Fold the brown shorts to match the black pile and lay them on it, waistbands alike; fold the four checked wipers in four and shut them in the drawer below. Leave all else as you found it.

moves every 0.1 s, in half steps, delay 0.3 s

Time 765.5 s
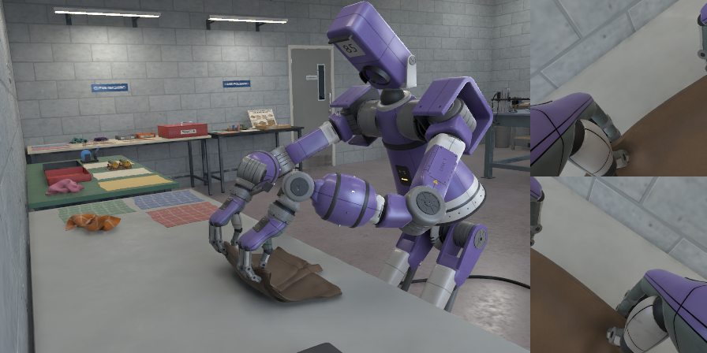C511 R472600526505600496414502449004t518541622i520561625m505559625r487556622e508558615 L491600484500600507593498535002t517458622i518440625m504442624r487445622e587572489

R521460511498500504500t501528486 L520460513498500504500
R523458512498500504500 L522460514498500504500t501473486
R523458512498500504500r500497500 L523460512498500504500
R523458512500500504500 L523458512500500504500r500502500
R523462512498500504500 L522460514498500504500m501510496
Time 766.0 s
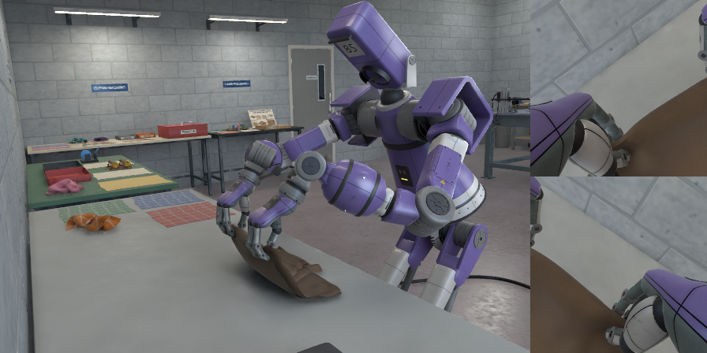C511 R477589529501600493414498449004t520540623i524560626m504558625r487555622e506555620 L497588487496600505593502536002t518458622i522440626m503442625r487446622e590572487

R523462512498500504500 L522462514498500504500
R523460512498500504500 L522460514498500504500
R523460512498500504500 L523462512498500504500i498522491
R525460513498500504500 L523460512498500504500
R525462513498500504500 L525460513498502504500m501510495
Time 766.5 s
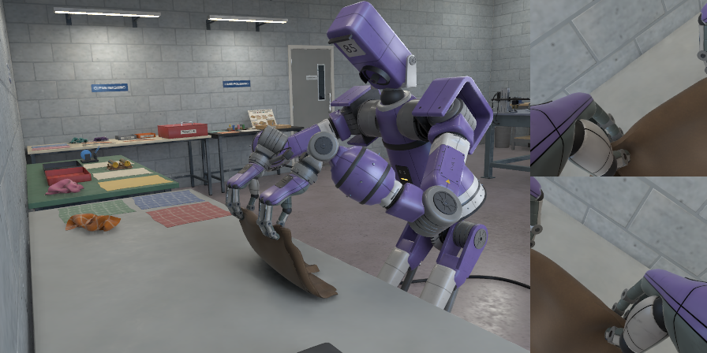C511 R483578532497600491414493449004t520540623i524560626m504558625r487554623e505552622 L503578490492600503593507536002t518458622i522440626m503442625r487446622e592571484

R523462512e494480503 L525462513m501510495
R523462512501500503500 L524464515499500502500i502523490
R524462515 L524462515
R526462514499500502500 L524462515499500502500
R526462514498500504500 L525462513499500502500t500471485i492520491m501512495r501502499
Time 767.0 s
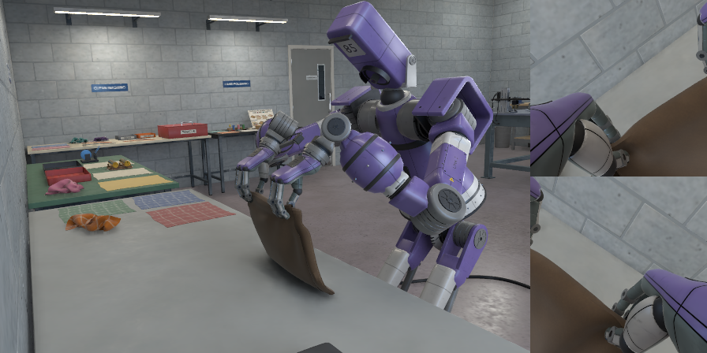C511 R490567536494599490414489450004t520540623i524560626m504558625r487554623e504548624 L509567494488599501593511535001t517458622i518440626m503443625r487447622e593569483

R526462514 L526462514498500504500i490518492e498482487
R526464514499500502500 L525462516t501470485e502474480
R526462514498500504500 L525464516499500502500t502470485i492519492e504466475
R526464514e492466502 L526464514499500502500i498522491r500502500e505462473
R526466514501498503500e489454508 L526466514499500502500i498523490e508462473
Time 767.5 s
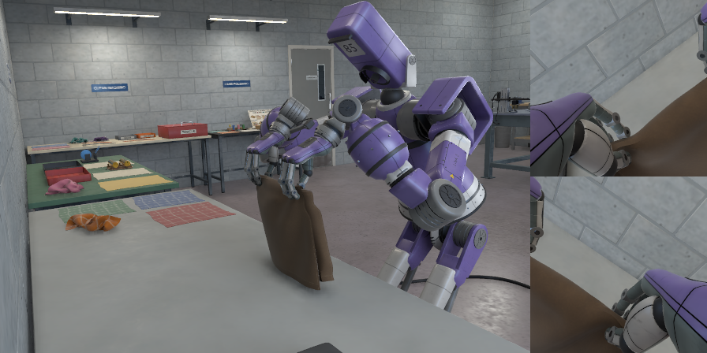C511 R497557540491599489415487450004t520540623i524560626m504558625r487554623e502545623 L516557498485599500593514535002t517459623i524442626m504442626r487447622e592564480

R522468514e491454509 L522468514499500502500t502469484m501512494r500503499e508462477
R517474511499500502500e493464508 L518476510i492520491e505468482
R512482507e497474505 L512484507500500500500t503469484i497522490e505478487
R507492504e498486504 L507492504
hold
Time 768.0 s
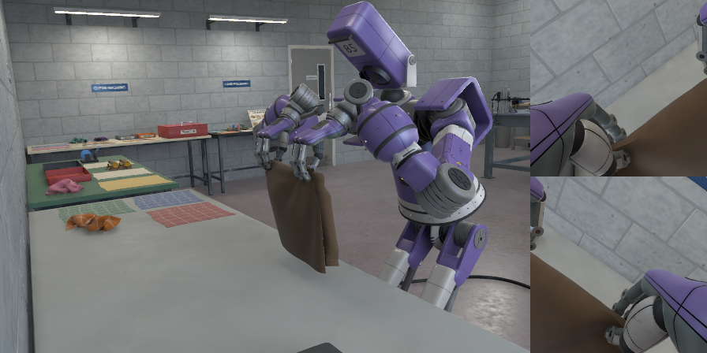C511 R503548544488599488415484449004t520540623i524560626m504558625r487554623e500535625 L522547502483599499592516535002t516460623i522442626m504443626r487448622e594554473

L500498500i502523490
R500498500 L500498500
hold
hold
hold
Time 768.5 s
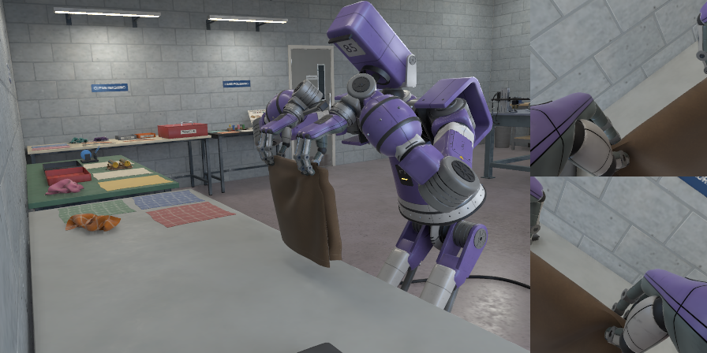C511 R504546544488598488415483450004t520540623i524560626m504558625r487554623e500533625 L524546503483599499592516535002t517460623i520442626m504443625r487449622e594553472

R500498500
hold
hold
hold
hold
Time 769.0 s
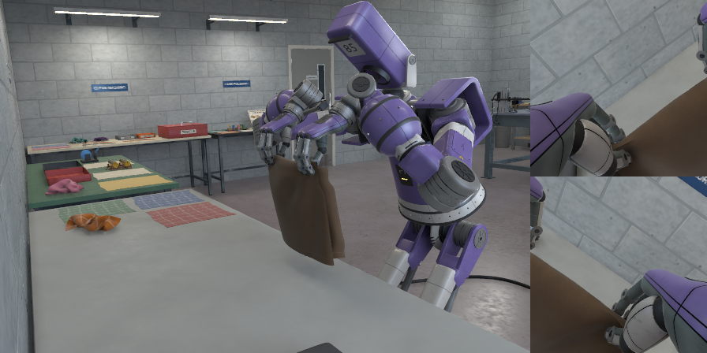C511 R504546544488598487415483450004t520540623i524560626m504558625r487554623e500533625 L524546503483599499592516535002t518460623i523442626m504443626r487448622e594553472

hold
hold
hold
hold
hold
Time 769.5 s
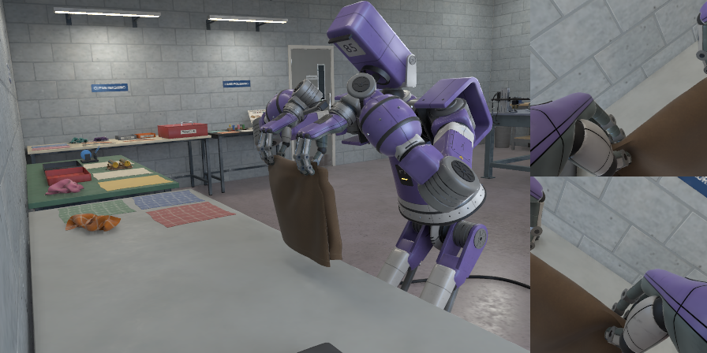C511 R504546544488598487415483450004t520540623i524560626m504558625r487554623e500533625 L524546503483599499592516535002t518460623i523442626m504443626r487448622e594553472

hold
hold
hold
hold
B500502500
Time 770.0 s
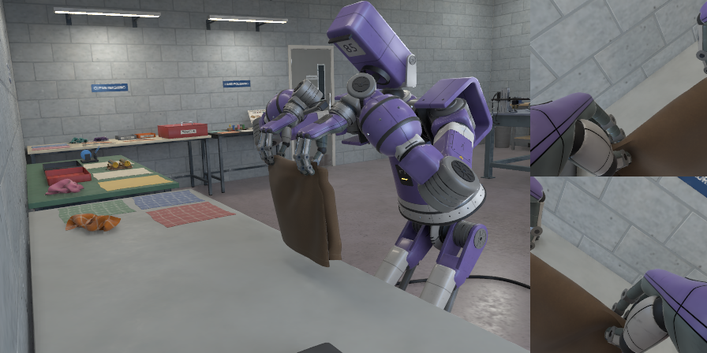C511 R504546544488598487415483450004t520540623i524560626m504558625r487554623e500533625 L524546503483599499592516535002t518460623i523442626m504443626r487448622e594553472

B501505500
B501509500
B500512500
B500515500
R503498499 B500519500
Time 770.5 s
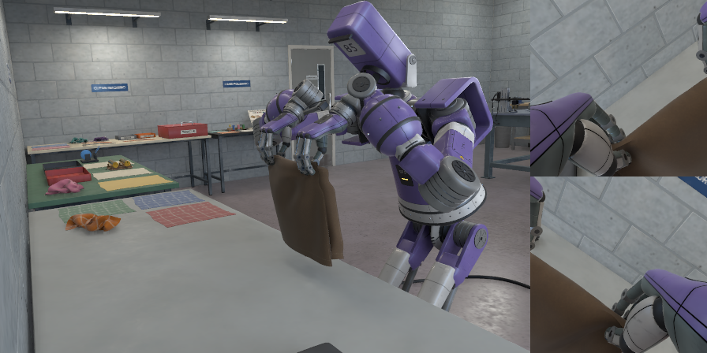C511 R505546543488598487415483450004t520540623i524560626m504558625r487554623e501533623 L524546502483599499592516535002t518460623i523442626m504443626r487448622e595553471

B501521500
B501524501
B501526501
B501529500
B501531500
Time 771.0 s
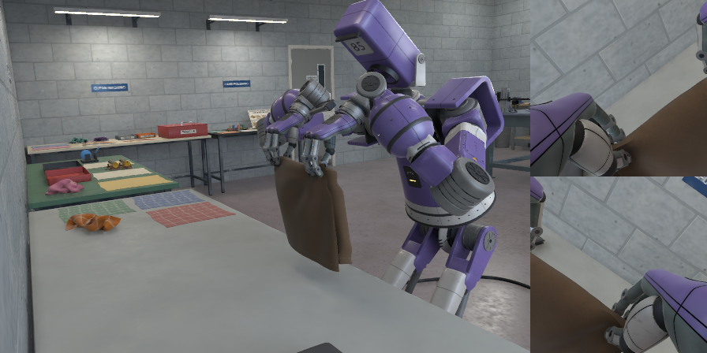C511 R509546534488598487415483450004t520540623i524560626m504558625r487554623e506533614 L528546493483599499592516535002t518460623i523442626m504443626r487448622e600553461

B501533500
B501534501
B501536501
B501538500
B501538500
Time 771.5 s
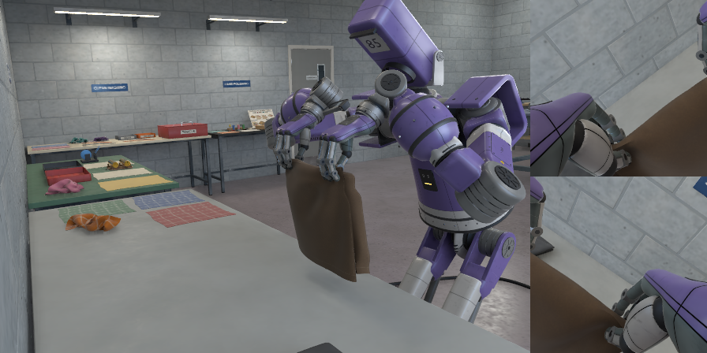C511 R517546519488598487415483449004t520540623i524560626m504558625r487554623e513533598 L536546478483599499592516535002t518460623i523442626m504443626r487448622e608553446

B501538500
B501539501
B501539501
B501538500
B501538500
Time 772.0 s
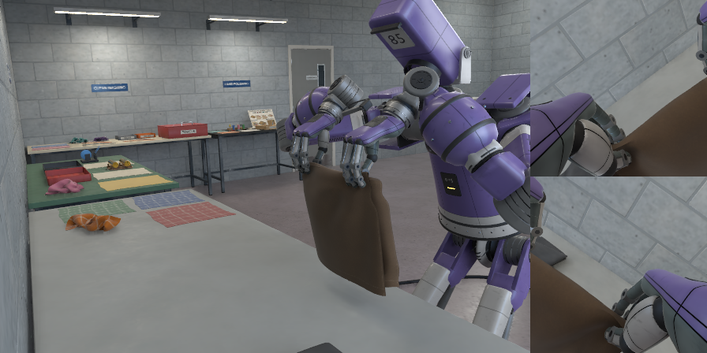C511 R526546501488598487415483449004t520540623i524560626m504558625r487554623e523533579 L546546459483599499592516535002t518460623i523442626m504443626r487448622e618553427

B501538500
B501536501
B501535501
B501534500
B501531500
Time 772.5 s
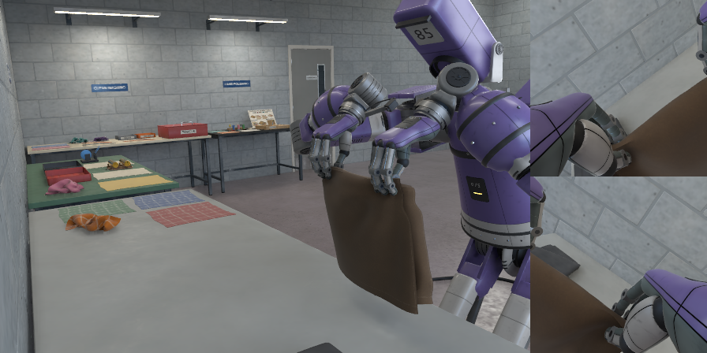C511 R536546482488598487416483449004t520540623i524560626m504558625r487554623e532533561 L555546440483599499592516536002t518460623i523442626m504443626r487448622e627553409

B501529500
B501527500
B501525500
B501522501
B500519501
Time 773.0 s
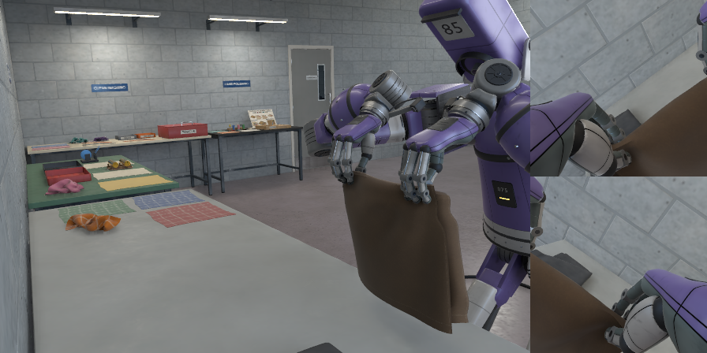C511 R544546466488598487416483449004t520540623i524560626m504558625r487554623e540533546 L563546424483599499592516536002t518460623i523442626m504443626r487448622e635553394

B500516500
B500513500
B500510500
B500507500
hold
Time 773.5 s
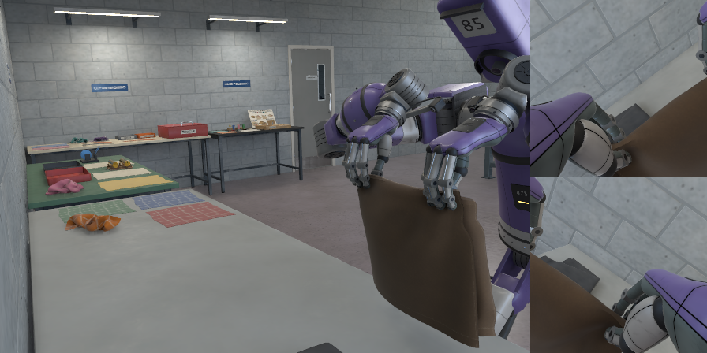C511 R549546456488598487416483449004t520540623i524560626m504558625r487554623e545533537 L569546415483599499592516536002t518460623i523442626m504443626r487448622e640553385

B500502499
B500503498
B500506496
B500509493
B500512491
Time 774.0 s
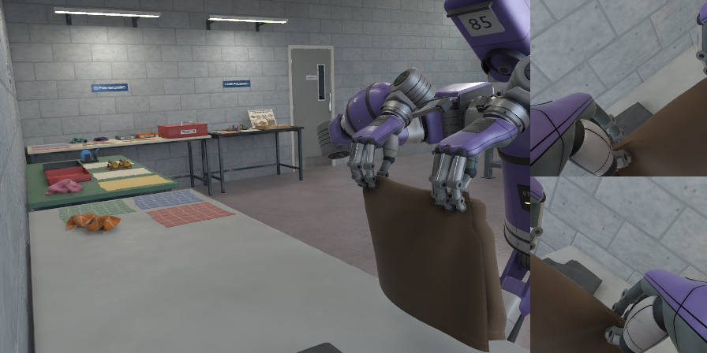C511 R550546454488598487416483449004t520540623i524560626m504558625r487554623e546533535 L570546413483599499592516536002t518460623i523442626m504443626r487448622e641553383

B500515489
B499517487
B499520485
B500522483
B500525482
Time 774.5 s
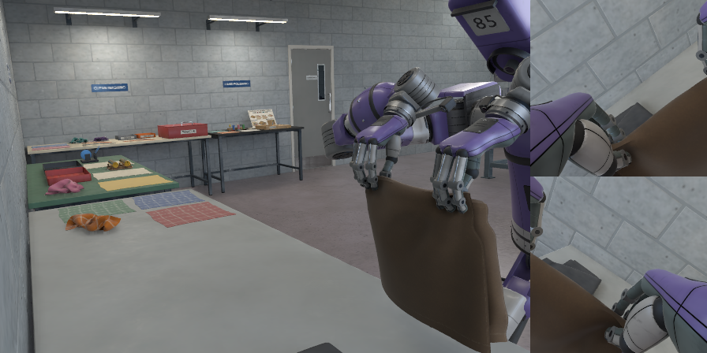C511 R552546452488598488414483452004t520540623i524560626m504558625r487554623e550533533 L570546410483599499593516533002t518460623i523442626m504443626r487448622e640553378

B499528479
B499529478
B500531477
B500532476
Rm501489495 B499534474
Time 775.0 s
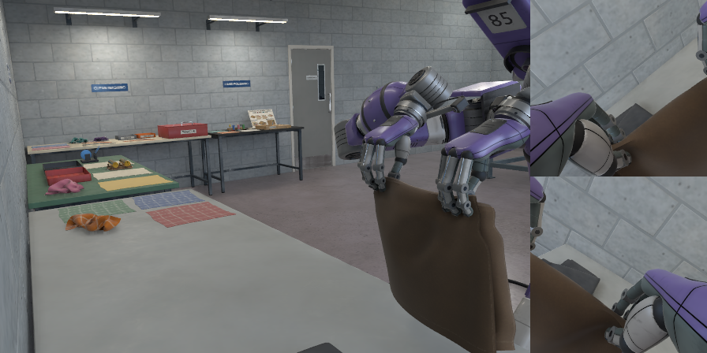C511 R555546448487598489411483458004t520540623i525560626m504558625r487554623e560533529 L570546405483599500595516526002t518460623i523442626m504443626r487448622e637553367

B499535473
B499537472
B500537472
B500538471
B500539470
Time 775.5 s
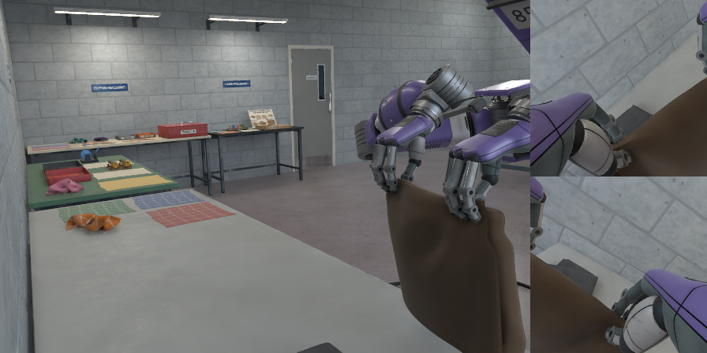C511 R560546443486598490407483467004t520540623i525560626m505558626r487554623e572533522 L570546398483599502597516517002t518460623i523442626m504443626r487449622e633553354

Lt501469484 B499540470
B499540470
B499539471
B500539470
B500538471
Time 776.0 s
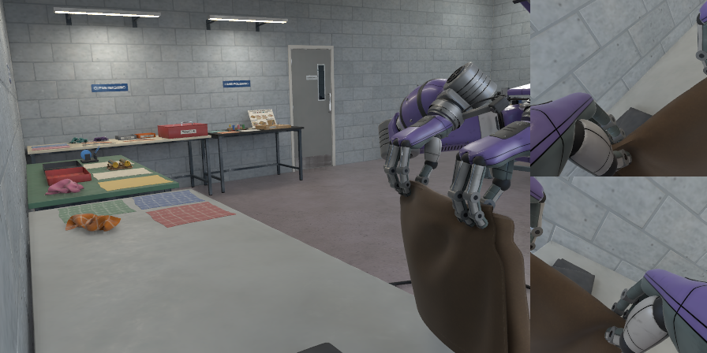C511 R564546436485598492404483477004t520540623i525560626m505558626r487554623e585533513 L570546390484599504599516506002t519460623i523442626m504443626r487449622e627553339

B500538471
B499536473
B499535473
B499534474
B500533475
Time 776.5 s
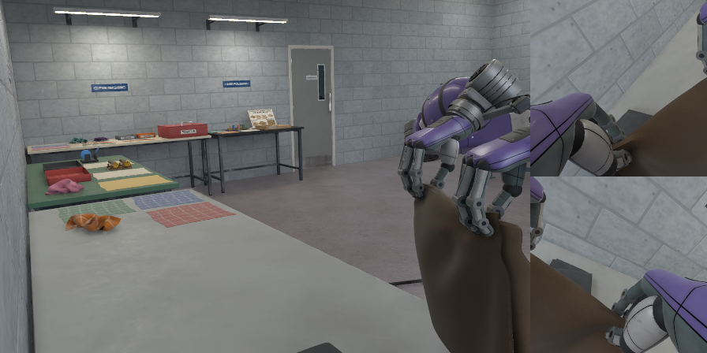C511 R567546428484598493402483488004t519540623i525560626m505558626r487554623e597533503 L568546383484599506599516495002t519460623i523442626m504443625r487449622e619553325

B500530478
B499528479
B499526480
B499525481
B500523483
